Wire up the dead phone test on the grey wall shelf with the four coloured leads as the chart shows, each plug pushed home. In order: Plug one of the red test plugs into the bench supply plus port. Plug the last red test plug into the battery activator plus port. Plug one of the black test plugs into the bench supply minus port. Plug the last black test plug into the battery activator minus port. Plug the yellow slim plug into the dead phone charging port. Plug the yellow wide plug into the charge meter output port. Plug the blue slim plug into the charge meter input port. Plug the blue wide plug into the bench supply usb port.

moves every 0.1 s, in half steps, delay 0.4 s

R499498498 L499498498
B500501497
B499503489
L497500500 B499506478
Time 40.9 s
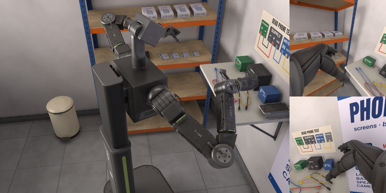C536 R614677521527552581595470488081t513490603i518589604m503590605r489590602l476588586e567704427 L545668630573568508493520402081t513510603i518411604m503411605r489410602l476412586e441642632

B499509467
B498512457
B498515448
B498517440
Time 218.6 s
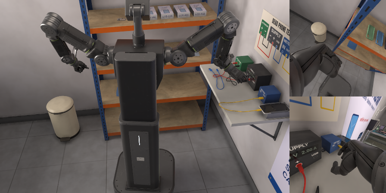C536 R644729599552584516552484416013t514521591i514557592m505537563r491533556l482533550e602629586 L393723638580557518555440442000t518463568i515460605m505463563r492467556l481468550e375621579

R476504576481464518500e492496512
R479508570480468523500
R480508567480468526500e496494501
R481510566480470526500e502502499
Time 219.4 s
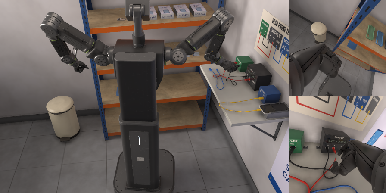C536 R634730629537590523584478450013t514521591i514557592m505537563r491533556l482533550e599629599 L393723638580557518555440442000t518463568i515460605m505463563r492467556l481468550e375621579

R481510569480470526500
R479512570479470525500
R478520569482470522500
R478530569485472517500
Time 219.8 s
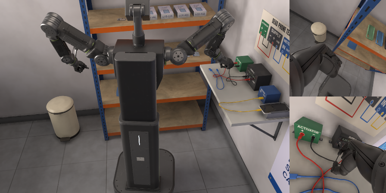C536 R630732640519597515594486469013t514521591i514557592m505537563r491533556l482533550e600632599 L393723638580557518555440442000t518463568i515460605m505463563r492467556l481468550e375621579

R481536559492478512500
R485532542495484507500
R490522526
R496510511501496502500
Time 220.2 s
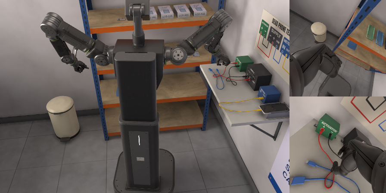C536 R626735652503600504599498487013t514521591i514557592m505537563r491533556l482533550e599634605 L393723639580557518555440442000t518463568i515460605m505463563r492467556l481468550e375621579

hold
hold
hold
hold
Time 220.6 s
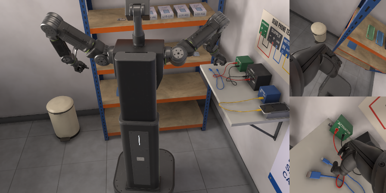C536 R623740661497600499600503498013t514521591i514557592m505537563r491533556l482533550e598639611 L393723639580557518555440442000t518463568i515460605m505463563r492467556l481468550e375621579

hold
hold
R500498497
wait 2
R499516498500496500500t500502499i500498499
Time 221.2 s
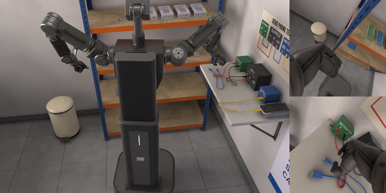C536 R623741662497600500600503499013t514521591i514557592m505537563r491533556l482533550e598640612 L393723638580557518555440442000t518463568i515460605m505463563r492467556l481468550e375621579

R499534498500494500500t500507498i501494498m500500498r500501498l500500499
R498548497500494500500t500503499i500498499m500500499r500501500l500500499
R500548497500494500500t501507498i501494498m500500498r500500498l500500498
R500542497t500498501i499502501m500500501r500500501l500500501
R500532497t500497501l500500501
hold
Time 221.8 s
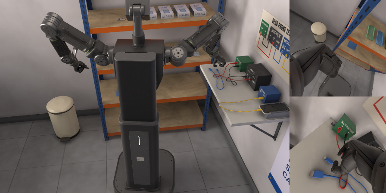C536 R623744661497600500600503501008t514525590i515554590m505537562r491534555l482533550e598641613 L393723638580557518555440442000t518463568i515460605m505463563r492467556l481468550e375621579

hold
R499500498
hold
hold
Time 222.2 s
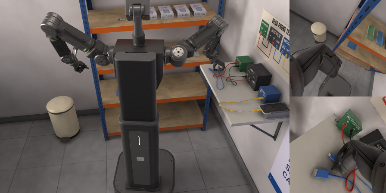C536 R623751661497600499600503503008t515525590i515555591m505536562r491534555l482533550e598646616 L393723639580557518555440442000t518463568i515460605m505463563r492467556l481468550e375621579

R499502498
R500504497
hold
R502504499i500500501
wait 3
Rt500505500i500496501
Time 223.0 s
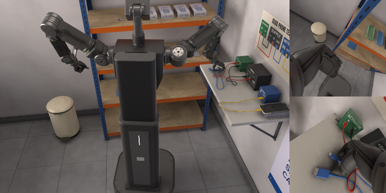C536 R623752661497600500600503503010t515523590i515555591m505536562r491534555l482533550e598647616 L393723638580557518555440442000t518463568i515460605m505463563r492467556l481468550e375621579

hold
R499504498
Ri500496501
Ri500496501
Rt500501500
Rt500500499i500499500
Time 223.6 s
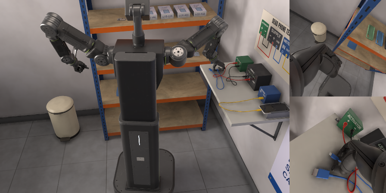C536 R623752661497600500600503503006t515526590i515553591m505536562r491534555l482533550e598647616 L393723638580557518555440442000t518463568i515460605m505463563r492467556l481468550e375621579

Rt501505497i501495498m500500498r500500498l500500498
Rt501509495i502492495m500500497l501500498
Rt501509495i502491495r500500497
Rt501510495i502490495m500500497l501501498
